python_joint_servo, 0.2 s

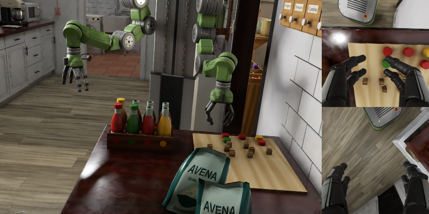R joints 24 -31 84 56 127 139 42, 418 -350 164, 0 0 -100, 49 87 0, 126, tips 18 -74 147, 18 74 147, -18 74 147, -18 -74 147. L joints 24 -19 44 84 126 141 26, 401 337 91, 0 -1 -100, -25 97 -1, 44, tips 19 30 147, 18 -30 146, -18 -30 146, -18 30 147. Torso joints 836. Base. Camera 1736 460 604, -91 -26 -33, -30 95 6
right.servo_j([0.426, -0.544, 1.457, 0.978, 2.218, 2.419, 0.734])
right.gripper.move(0.126)
right.move_thumb(0.018, -0.074, 0.147)
right.move_index(0.018, 0.074, 0.147)
right.move_middle(-0.018, 0.074, 0.147)
right.move_ring(-0.018, -0.074, 0.147)
left.servo_j([0.419, -0.331, 0.765, 1.473, 2.201, 2.455, 0.460])
left.gripper.move(0.044)
left.move_thumb(0.019, 0.030, 0.147)
left.move_index(0.018, -0.030, 0.146)
left.move_middle(-0.018, -0.030, 0.146)
left.move_ring(-0.018, 0.030, 0.147)
torso.move(0.836)
base.move(0.000, 0.000, 0.000)

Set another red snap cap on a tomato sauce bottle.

right.servo_j([0.425, -0.543, 1.457, 0.977, 2.218, 2.419, 0.734])
left.servo_j([0.508, -0.323, 0.688, 1.482, 2.277, 2.338, 0.454])
left.move_middle(-0.018, -0.031, 0.146)
